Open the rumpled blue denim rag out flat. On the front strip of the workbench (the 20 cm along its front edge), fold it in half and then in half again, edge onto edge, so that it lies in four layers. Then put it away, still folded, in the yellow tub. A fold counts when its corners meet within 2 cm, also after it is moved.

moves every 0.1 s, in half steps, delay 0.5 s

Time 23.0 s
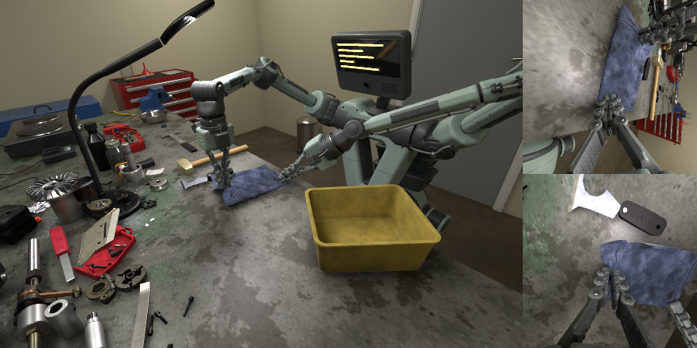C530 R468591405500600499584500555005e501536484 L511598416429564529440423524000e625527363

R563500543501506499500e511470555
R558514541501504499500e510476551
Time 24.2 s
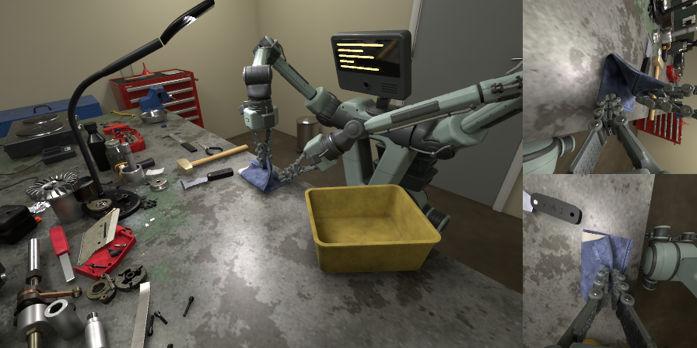C530 R498590425500600500589500546005e506522510 L511598416429564529441423524000e625527363

R507504504
R514508509500500500511
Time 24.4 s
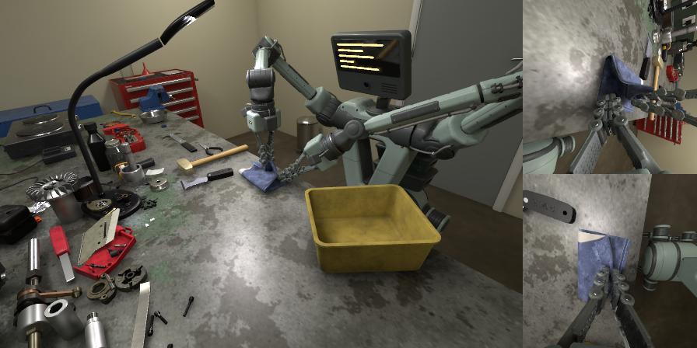C530 R499591426500600499589500545005e505522511 L511598416429564529441423524000e625527363

R510506507
R503502503
hold
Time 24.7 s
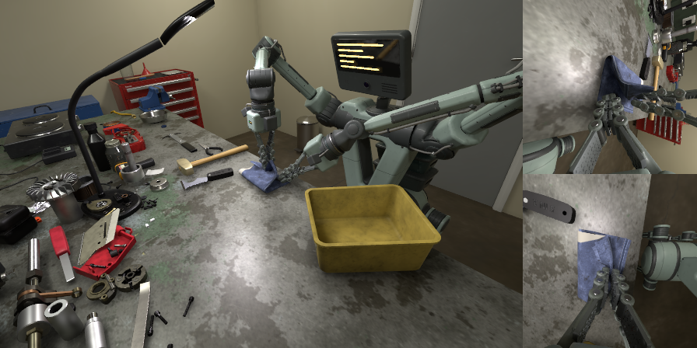C530 R499591426500600500589500545005e505522511 L511598416429564529440423524000e625527363

hold
hold
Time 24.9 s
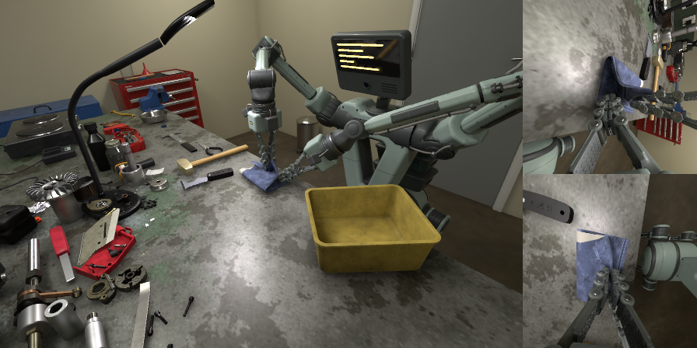C530 R500591427500600500589500545005e505522511 L511598416429564529440423524000e625527363

R500500500500500500512e506494497
R507500504
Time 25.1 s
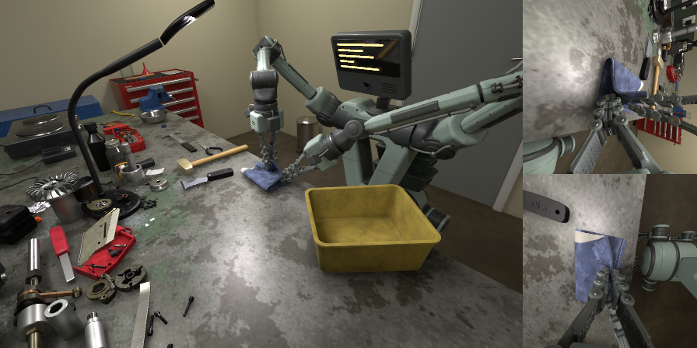C530 R501592427500600499589500545008e505522512 L511598416429564529440423524000e625527363

R513498507500500500519
R514496509
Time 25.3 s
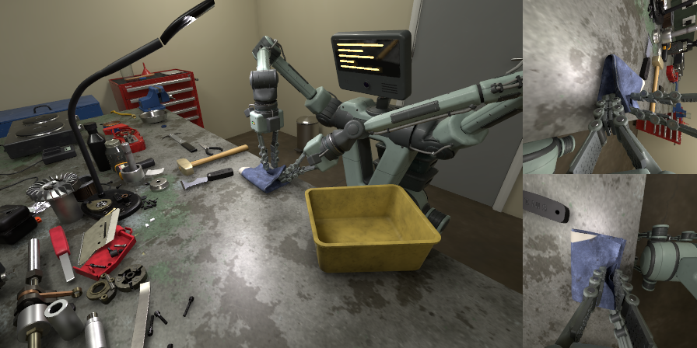C530 R501592428500600499589500545016e505522512 L511598416429564529440423524000e625527363

R514494509
R508478506 L504498499
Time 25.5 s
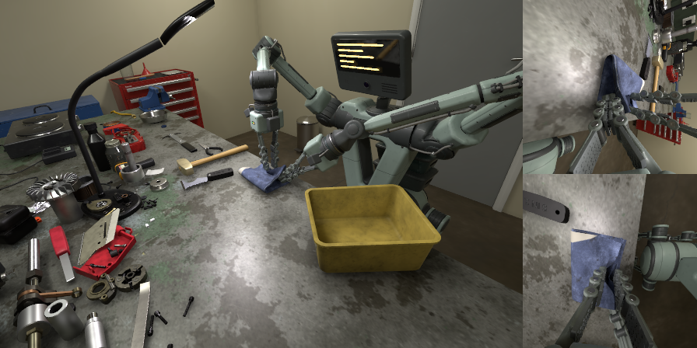C530 R501592428500600499589500545018e505522512 L511598416429564529440423524000e625527363

R503462503501496499500 L511492495e516522482
R500464500500480500500 L529488487e538538470
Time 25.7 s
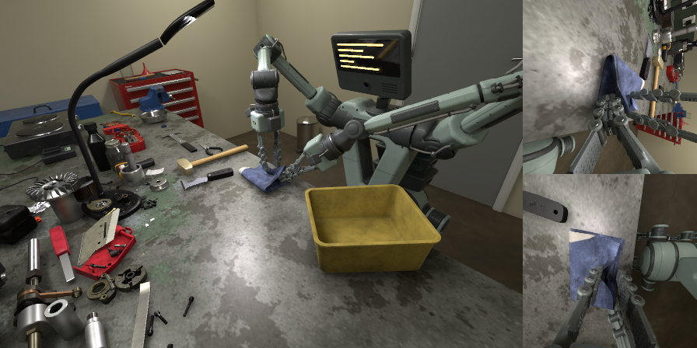C530 R502592428500600499589500545030e506521513 L511598416429564529440423524000e625527363

R499478499500460500500 L546488481e557538470
R497484497501452501500 L559480477
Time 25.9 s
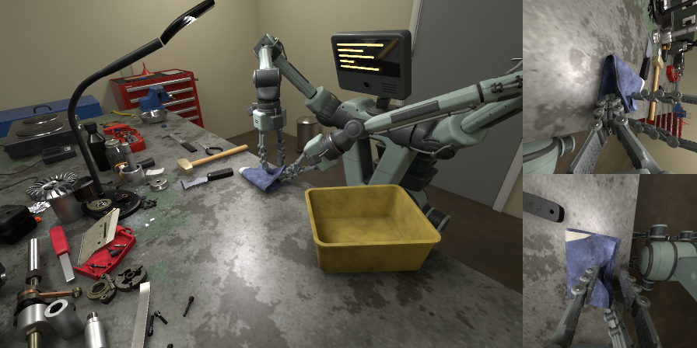C530 R503591429500600499589500545041e507520514 L511598416429564529440423524000e625527363

R494486494500448500500 L560468476
R493488493500444500500e487512493 L550468480e568528493
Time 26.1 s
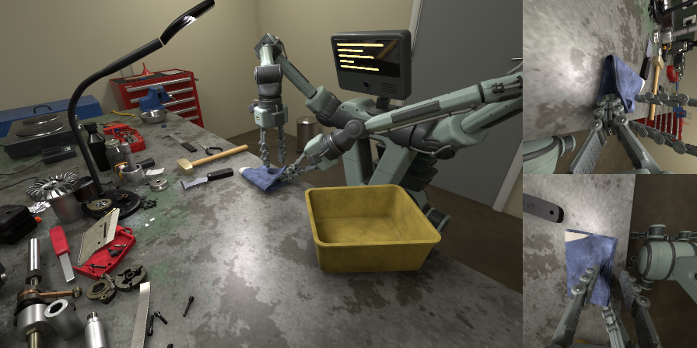C530 R504588430500600499589500545041e507520515 L512598416429564529440423524000e626527362

R489488494500442500500e489512491 L533476488
R489488491500440500500e486516488 L514488495
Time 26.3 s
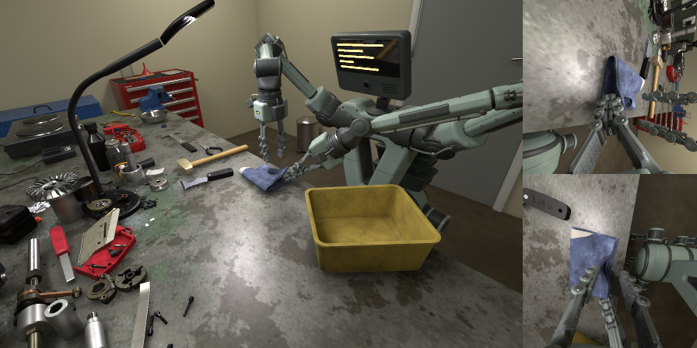C530 R504585430500600499584500554041e508520515 L516597414429564528440424524000e630531359

R486492488500438500500e485518487 L504498499
R483496488500438500500e485518484 L500500500
